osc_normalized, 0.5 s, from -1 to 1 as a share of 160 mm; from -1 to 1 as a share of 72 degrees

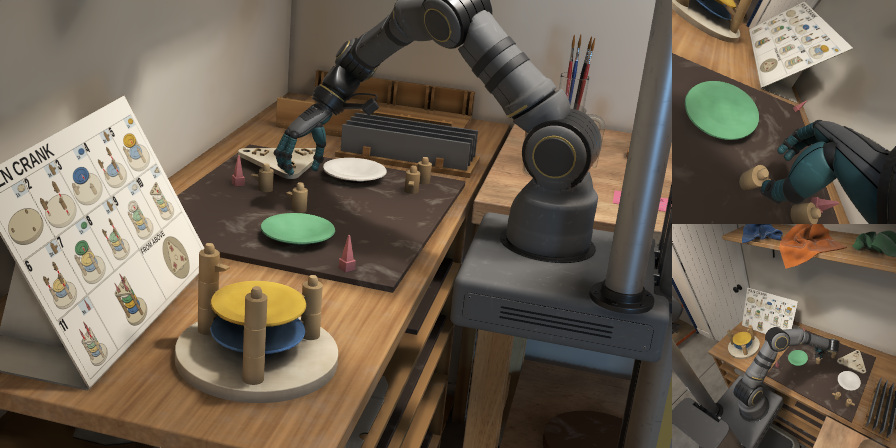R 519 -152 957, 0 0 -100, 71 70 0, 38, tips 12 14 104, 17 65 105, 4 65 105. Base. Camera -5 1542 1589, 24 -89 -39, -96 -28 6

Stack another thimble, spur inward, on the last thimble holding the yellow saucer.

[0.005, 0.000, -0.290, -0.007, 0.002, 0.000, 0.04, 0.000, 0.000, 0.000, 0.000, 0.000, 0.000, 0.000, 0.000, 0.000, 0.000, 0.000, 0.000]
